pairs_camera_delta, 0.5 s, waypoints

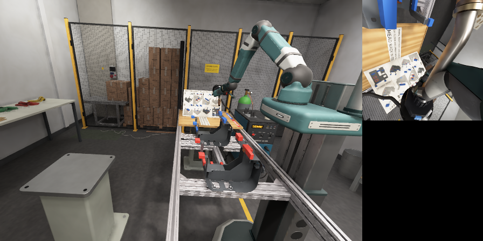R 322 -228 1307, 29 -9 95, -92 25 31, 10, tips 25 34 124, 21 51 124, 4 67 129. Base. Camera 517, 5 -94 -34

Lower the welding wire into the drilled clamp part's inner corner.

position x=-2 y=-7 z=+1 rotation rx=+0.9 ry=-0.1 rz=+0.1 grip=-10 thumb thumb_x=-11 thumb_y=+13 thumb_z=-4 index index_x=-1 index_y=-6 index_z=-2 middle middle_x=+0 middle_y=-16 middle_z=-6 | base forward=+1 left=+0 turn_left=+0.0
